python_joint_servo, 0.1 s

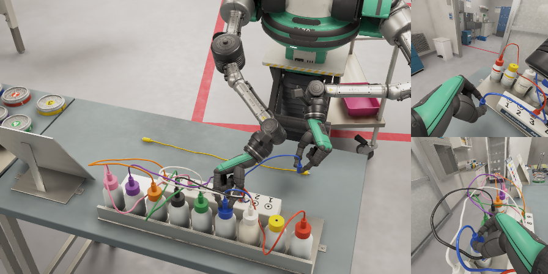R joints 76 0 -85 43 17 -77 151, 725 -71 152, 72 11 -69, 16 -99 1, 1, tips 16 36 124, 16 59 125, 7 45 62, -10 43 56, -22 42 51. L joints 63 41 -84 117 12 -89 145, 512 84 129, 52 -37 -77, -58 -81 0, 3, tips 15 -33 124, 16 -58 126, 6 -45 65, -10 -42 58, -21 -41 52. Torso joints 335. Base. Camera 1526 182 1072, -72 -27 -64, -33 94 -3
right.servo_j([1.333, 0.005, -1.481, 0.754, 0.305, -1.348, 2.643])
right.gripper.move(0.001)
right.move_thumb(0.016, 0.036, 0.124)
right.move_index(0.016, 0.059, 0.125)
right.move_middle(0.007, 0.045, 0.062)
right.move_ring(-0.010, 0.043, 0.056)
right.move_little(-0.022, 0.042, 0.051)
left.servo_j([1.096, 0.711, -1.461, 2.047, 0.204, -1.546, 2.537])
left.gripper.move(0.003)
left.move_thumb(0.015, -0.033, 0.124)
left.move_index(0.016, -0.058, 0.126)
left.move_middle(0.006, -0.045, 0.065)
left.move_ring(-0.010, -0.042, 0.058)
left.move_little(-0.021, -0.041, 0.052)
torso.move(0.335)
base.move(0.000, 0.000, 0.000)

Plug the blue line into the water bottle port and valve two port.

right.servo_j([1.321, -0.021, -1.484, 0.703, 0.301, -1.321, 2.643])
right.gripper.move(0.000)
right.move_thumb(0.016, 0.053, 0.118)
right.move_index(0.019, 0.042, 0.119)
right.move_middle(0.007, 0.045, 0.063)
right.move_little(-0.021, 0.042, 0.051)
left.servo_j([1.096, 0.710, -1.460, 2.040, 0.207, -1.541, 2.535])
left.gripper.move(0.000)
left.move_thumb(0.016, -0.040, 0.122)
left.move_index(0.017, -0.052, 0.123)
left.move_ring(-0.011, -0.042, 0.057)
left.move_little(-0.021, -0.040, 0.053)
